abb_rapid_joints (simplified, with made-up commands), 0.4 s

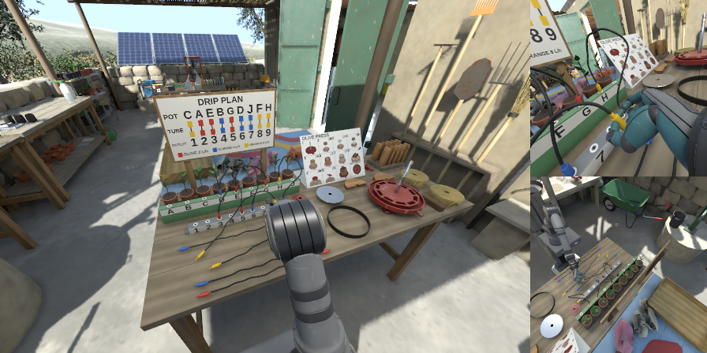R joints -11 26 -24 121 12 -30 75, 587 -120 951, 83 27 -50, 31 -95 0, 2, tips 15 28 90, 16 48 91, 5 38 52. Torso joints 522. Base. Head -20 34. Camera 23 129 1513, 78 -28 -57, -34 -94 0
MoveAbsJ [-10.5,25.8,-24.4,121.4,12.1,-30.5,74.6], v10, fine, tool0;
g_MoveTo 2.1;
Set_thumb [14.9,28.4,89.8];
Set_index [16.3,48.3,91.0];
Set_middle [5.2,37.9,51.9];
Set_torso [522.1];
Set_base [0.0,0.0,0.0];
Set_head [-19.8,34.5];

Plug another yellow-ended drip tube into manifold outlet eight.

MoveAbsJ [-8.7,46.3,-19.8,105.7,27.1,-46.1,81.6], v300, fine, tool0;
g_MoveTo 0.0;
Set_thumb [17.3,43.8,81.5];
Set_index [18.3,34.2,81.7];
Set_middle [5.2,37.9,53.0];
Set_base [0.1,-0.2,0.0];
